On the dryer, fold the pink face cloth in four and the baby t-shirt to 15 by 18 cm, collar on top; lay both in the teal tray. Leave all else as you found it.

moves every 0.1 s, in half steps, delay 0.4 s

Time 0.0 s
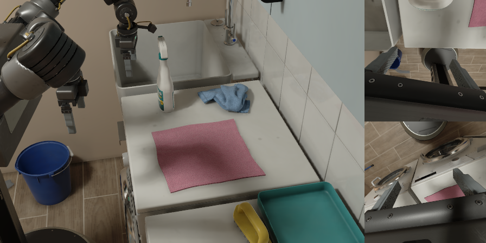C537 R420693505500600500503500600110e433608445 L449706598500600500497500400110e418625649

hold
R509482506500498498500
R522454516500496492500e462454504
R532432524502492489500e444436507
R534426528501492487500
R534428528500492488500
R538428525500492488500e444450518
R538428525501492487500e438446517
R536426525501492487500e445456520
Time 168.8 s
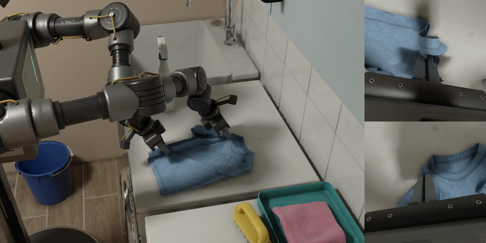C537 R533747549546587516533500406003e471664489 L481747531545588516467500594004e448648566

R503460483 L500460490500504502500
R502460481500506500500 L500460492500506500500
R502460479500506500500 L498460488500506500500
R501460477500508500500 L498460488500508500500
R501462475500508500500 L497462486500508500500
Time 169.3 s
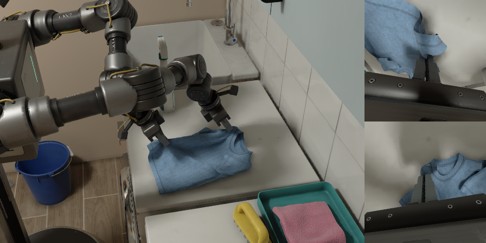C537 R533736545546588514530500405003e472656486 L481736529545588514470500596004e447640568

R501464473500508500500 L499464486500508500500
R502462471500506500500 L499464484500508500500
R502462469500506500500 L497464484500508500500e487470497
R501464467500508500500 L496462482500506500500
R499466467500508502500 L496464480500508500500
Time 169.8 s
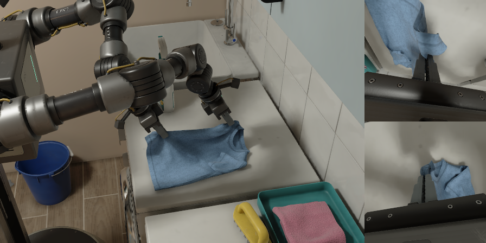C537 R533725540547587512524500403003e472649481 L480725526546588512476500597004e444633569

R499466467500508502500 L498466482500508500500
R501466467500508500500 L499468484500508500500
R501468465498508500500 L498468482500508500500
R501470463498510500500 L498468480500508500500
R501470463500510500500 L500468480498510500500
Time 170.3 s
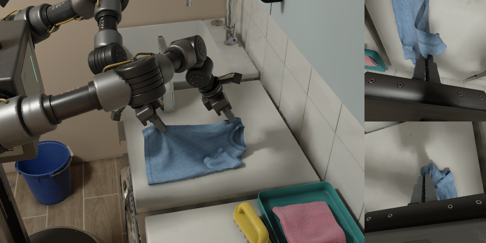C537 R534716531547588509518500402003e472642474 L479716521547588508483500599004e441626568

R500470461500510500500 L498470480498510500500
R500470461500510500500 L500472480500510500500
R500472461500510500500 L499472478500510498500
R500474461500508500500e493476477 L499474476500508500500
R501478467500508500500 L498480480500508500500
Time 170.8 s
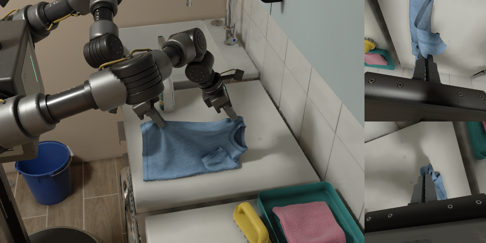C537 R534708522548588505510500401003e471637468 L479708516547588504491500600004e439621567

R501484475 L499484486
R499492486 L499492494
R499498496498502500500
hold
hold
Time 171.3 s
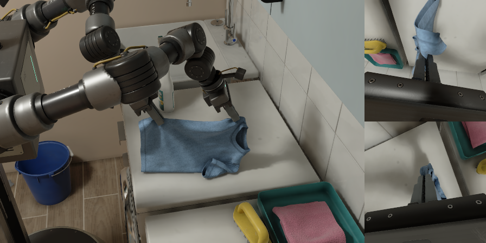C537 R534701513548587501503500400003e469631461 L479702511548588501498500600004e436618566

hold
hold
hold
hold
hold
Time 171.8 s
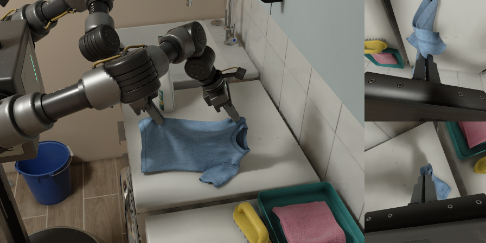C537 R534701512548588500502499400003e469631461 L479701511548588501498500600004e436617565

hold
L500500500500502500500
hold
hold
hold
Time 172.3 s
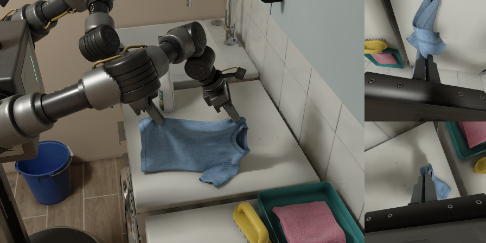C537 R534701512548588500502499400003e469631461 L479701511548588501498500600004e436617565

hold
hold
hold
hold
hold
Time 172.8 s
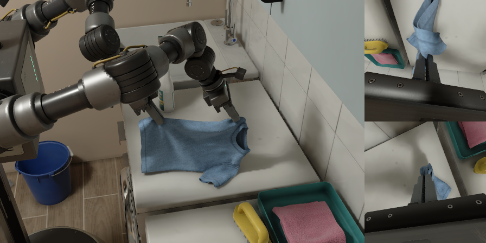C537 R534701512548588500502499400003e469631461 L479701511548588500499500600004e436617566

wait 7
R499504504 L497504505498500498500
R498510509498500500500 L496508509494500499500
R497516515496500499500 L497514515490500500500
R496520519494500499500 L498518519487500499500
R494522520494500499500 L496522521487500499500
R495524517494502499500 L494524520485500499500
R495526517494500499500 L495524517486500501500
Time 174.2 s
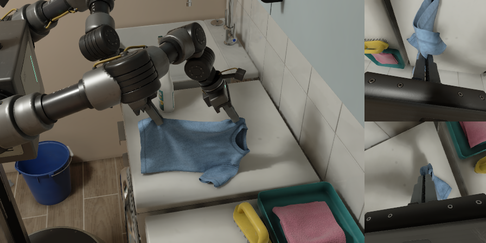C537 R534702512548588500502498400003e469631462 L478702511548588498499503600004e437618568

R495526517494500499500 L495528515486500501500
R495526517492500500500 L495528515487500499500
R495528517492500500500 L495530517487498499500e512520536
R494530520492498500500 L495530517485498499500
R495530517492498500500 L495530515486500501500
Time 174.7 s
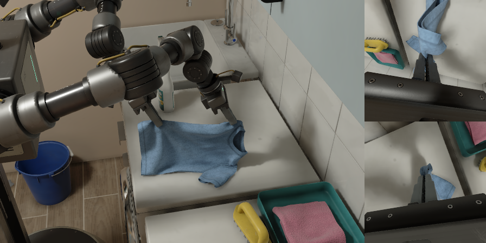C537 R533708517549587495502493400003e470635469 L477708516548587488499515599004e441622579

R495532517492500500500 L495530515486500501500
R496532519494500499500 L495530517485500499500
R496530519494500499500 L495532517485500499500
R493528518492498500500 L495530517487500499500
R493530518 L495530515488498500500
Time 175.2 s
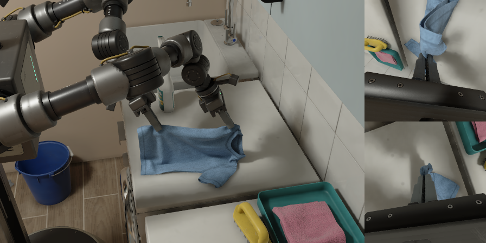C537 R532716522549587489503486401003e470639478 L476716520549584478498527596004e445628589

R496528519496498499500 L495530515488498500500
R494530520 L495530515490498500500
R494530520496498499500 L495530517491498498500
R494530522 L493530518491498498500
R496530521 L495530517490498500500
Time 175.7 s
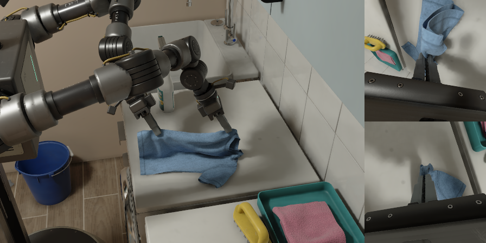C537 R530724527549586484504480402003e469645487 L475724525549581469497538593004e448638600

R496528521498498500500 L495530517490500500500e497536537
R494528520 L495530517490500500500e496534538
R494528520 L493528518490498500500e494544542
R494526522498498498500 L493526518492498500500
R495524524 L494524520492498500500
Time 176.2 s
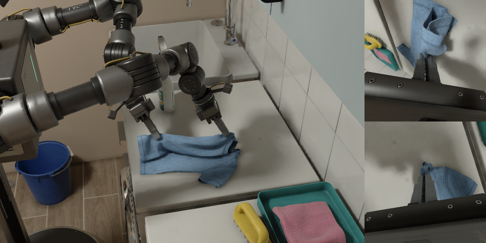C537 R529732532550585483505478403003e468651494 L474732529550578463496545589004e449649610

R493522524500498500500 L496522519494498499500
R493520524504498501500 L494520522
R493522524506498501500 L494520522
R495520526506498501500 L494520522502498500500
R494516528506498501500 L493518524504498499500
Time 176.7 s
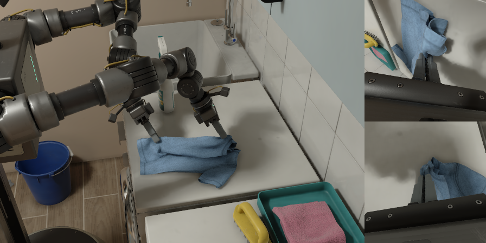C537 R528739538550585482506476403003e466657501 L473739534551575458494552585004e447659620

R492514528506498501500 L493514526504498501500
R492512530506498499500 L493512526506498501500
R492508530506498501500 L491510526513498501500
R492506530508498500500 L492508528519498502500
R492506532508498500500 L494504528523498503500
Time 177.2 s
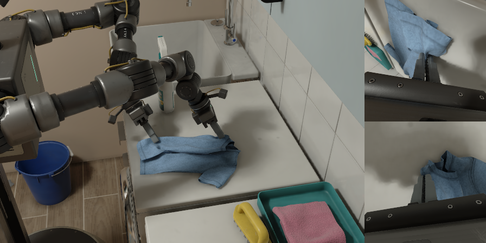C537 R526744545549586487508481402003e465661504 L471744540552575459494551586004e445664626

R492506532506498501500 L494504528523498503500e512456459
R494502528506500501500 L495502524519498502500e511466463
R496500519 L496502519513498501500e508478472
R498500511502500500500 Le505484483
Re501506496 L498500502504500499500
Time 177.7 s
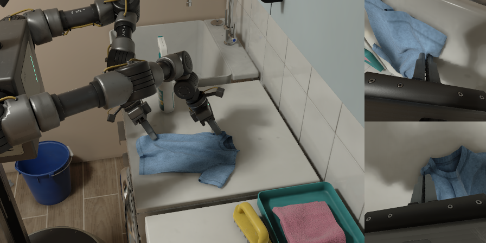C537 R524746553549587494510487401003e463664507 L470746547551581471492539592004e446660623

hold
hold
hold
hold
hold
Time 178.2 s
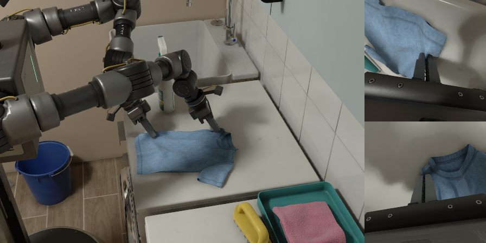C537 R524746556549587496510490401003e462665509 L469746550551583478491531595004e447654617

L500500500
R500498500500500500513 L500500500500500500513
L500498500
R500496500500500500521 L498496500500500500524
R498492502 L499492504
R499488504500500500503 L499488506500500500507
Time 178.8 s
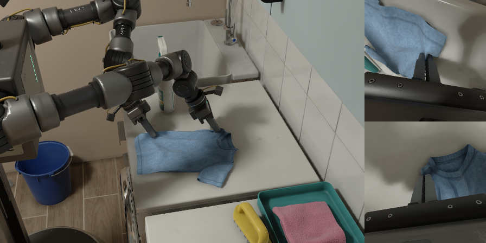C537 R524746556549587496510490401003e462665509 L469746550551583478491531595004e447654617

R499478504 L499478506
R499466504500500500503 L499466506
R498454502 L499454504
R499448496500500500511 L500450498500500502511
R505450483502500500500 L502456481504500501500
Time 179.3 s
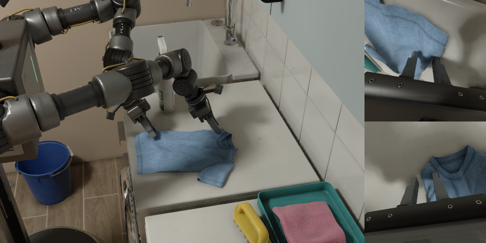C537 R524745557549587496510490401030e462664510 L469745551551583478491531595031e447653618

R506460472504500501511 L505466466511500502510
R509466463504500501500 L508472458513500501500
R510464461504500501511 L510472457515500501509
R507464464504500501500 L506472462513500501500
R505462466504500501510 L506470462513500501510
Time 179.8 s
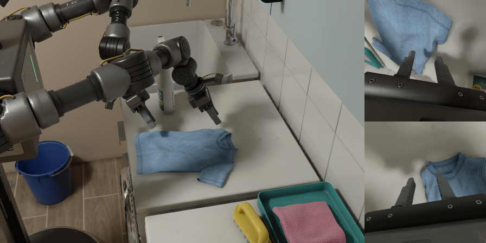C537 R524734556549587496510490401044e463656507 L469734551551583479490530595042e445642617

R507464466504500501500 L506472462513500501500
R509464465504500501511 L506472460513500501509
R509464463 L508472460513500501500
R507462466504500499511 L506472460513500501509e487470435
R507464466504500499500 L506472462512500500500
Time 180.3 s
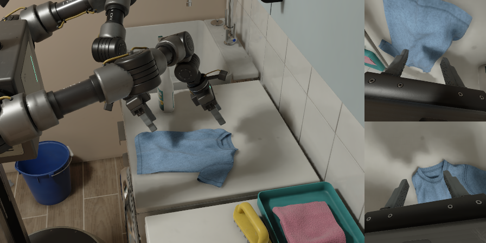C537 R526724547549587500510494401077e468649494 L471727541550586488490519598071e446632598

R507464464504500501511 L506472462512500500510
R507464464504500501500 L506472460513500501500
R508468470504500501500 L505474464511500502500
R505480483 L504484479506500501500
hold
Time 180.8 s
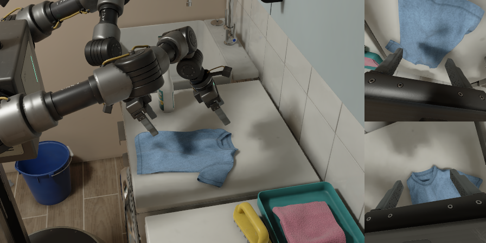C537 R528715538549587503510498401099e470642482 L472720530549587498490508599089e443625581

L500500502
R500500502
R500500500 L500500500
R500500502500498500500 L500500502 B500500498
R499500506 L499500504500498500500 B500500496
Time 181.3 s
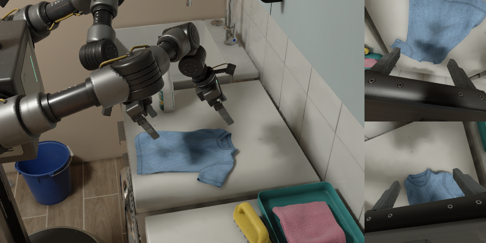C537 R529709531548587505510500401110e470638474 L473715523548588505490500599099e440622571

R498500509 L499500506 B500500492
R499500513500498500500 L500500508500498500500 B500500489
R499500515 L500498510500498500500 B500500486
R498500521500496500500 L499500515500496500500 B500500484
R498500529500496500500 L498500519500496500500 B500500482
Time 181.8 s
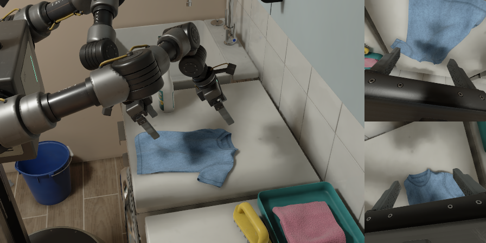C537 R529709532548587505511500401110e470638474 L473715523548588505490500599099e441622571

R497500537500494500500 L499500525500494500500 B500500480
R496500542500494500500 L500498529500492500500 B500500479
R497498544500492500500 L501500533500492500500 B500500477
R498498547500492500500 L499500533500492500500 B500500477
R498498551500492498500 L499500535500492500500 B500500476
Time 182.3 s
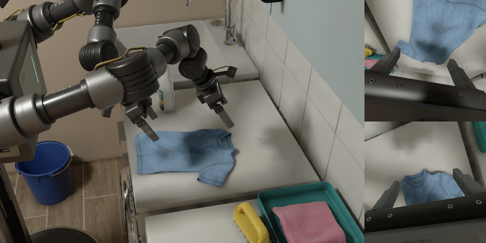C537 R529709527548588504508500400110e467639473 L473715520548588504492500600099e443622569

R497500556500492498500 L499500537500492500500 B500500476
R497500556500490500500 L500500539500492500500e498490521 B500500476
R497500556500490500500 L500500539500490500500 B500500477
R497498554500492500500 L499498537502490500500 B500500479
R497500554500492500500 L499500537502492502500 B500500480
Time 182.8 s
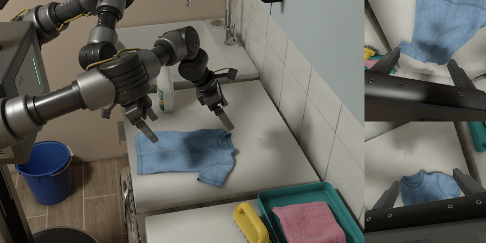C537 R529709525548588503507500400110e462640474 L473715519548588503493500600099e448621566

R496500552502492500500 L499500535500492502500 B500500482
R498500549502492500500 L499500533500492500500 B500500484
R497500546500492500500 L500500531500492500500 B500500487
R497500537500492498500 L499500527500494500500 B500500489
R497500533 L499500523500494500500 B500500492
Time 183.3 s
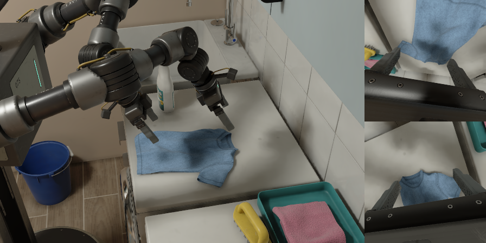C537 R529709525548588503506500400110e456641478 L474715519548588503494500600099e452619564

R499500527500496500500 L500500518 B500500495
R499500523 L499500515500496500500
R500498518500496500500 L499500513
R499498515 L500500510500498500500
R500498508 L501498506
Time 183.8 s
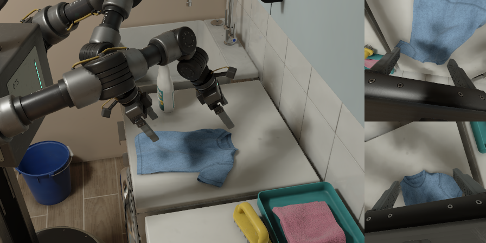C537 R529709527549587504508500400110e452643482 L473715520548588504492500600099e455619564

hold
hold
R500502500500500500494 L500502500500500500495
R499514496 L498512498e496496489
R499530494500502500485 L493526497500502500487e491496477
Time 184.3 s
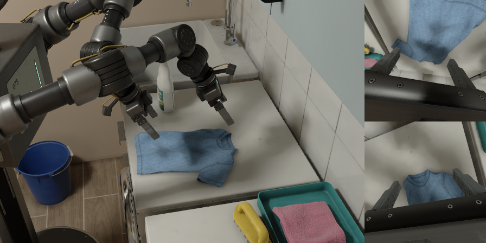C537 R529709531548587505510500401110e450644487 L474715523548588504490500600099e455619566

R500546488 L491538496e498508472
R499556486500502500490 L489546494500502500493
R499562486 L487550495
R500562488500502500491 L487552497500502500492
R500562488 L487552497
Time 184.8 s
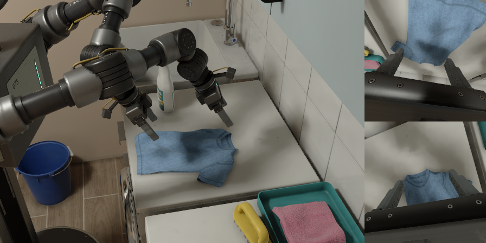C537 R529713531548587505510500400095e451646486 L473719523548588504491500600086e455618564

R498560488500502500490 L487550495500502500492
R497560486500504500500 L487550495500502500500
R499560486500504500491 L489550494500502500492
R499562486 L489552496500502500500
R500560488500502500495 L489550494500502500496
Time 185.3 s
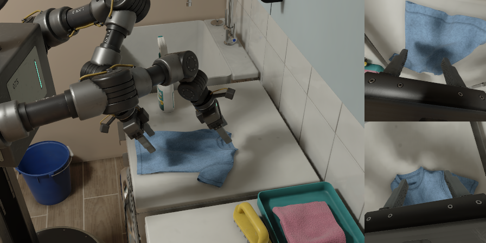C537 R529729527548587504508500400069e454654481 L470732522548588504492500600065e457627557

R498548490 L489540496500502500500
R498534492 L491528498e498522482
R499518494 L496514499
hold
L500500500
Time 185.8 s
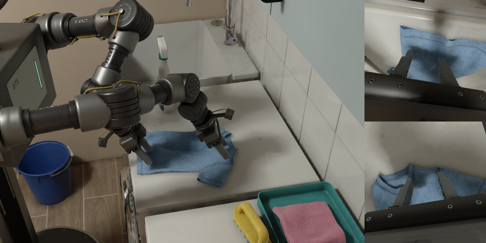C537 R529744524548588503506500400052e455664479 L467745520548588503494500600051e460639551

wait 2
R500502500 L500502500
R500504500
R500506500 L498504500
R500506500 L500504500
R498506500 L500504500
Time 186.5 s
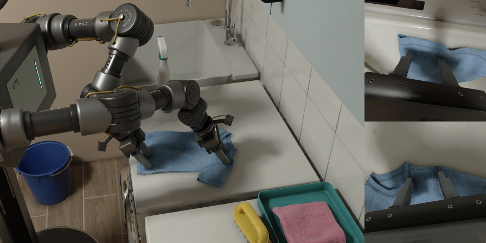C537 R528748523548588503505500400052e455667478 L466748520548588503494500600051e460642548

R498506500 L500504500
R500508500
R500508502500500500490 L500504500500500500490
R499508504500500500490 L501506504500500500490
R500508508500500500490 L499506506500500500490
